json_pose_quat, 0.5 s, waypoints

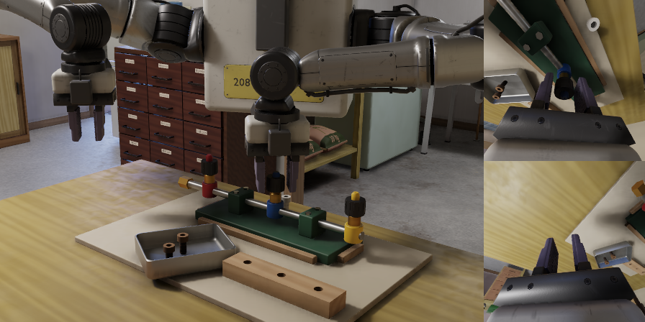R 410 -251 156, 0 0 -100, -33 95 0, 26. L 414 71 95, 0 0 -100, -30 95 0, 38. Base. Camera 1335 248 417, -93 -23 -29, -24 97 0
{"right": {"position": [0.410, -0.251, 0.156], "rotation": [0.000, 0.165, -0.986, 0.001], "gripper": 0.026}, "left": {"position": [0.414, 0.071, 0.095], "rotation": [0.000, -0.152, 0.988, 0.001], "gripper": 0.038}, "base": [0.000, 0.000, 0.000]}

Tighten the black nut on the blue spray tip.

{"left": {"rotation": [0.000, -0.652, 0.759, 0.001]}}
